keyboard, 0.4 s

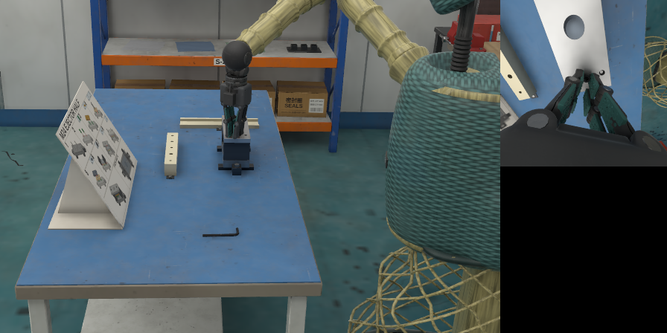R -19 789 1983, 0 100 0, 89 1 -45, 12. Base. Camera 922, 1 42 91, 100 -3 0

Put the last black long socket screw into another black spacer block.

> a7 w10 e48 x12
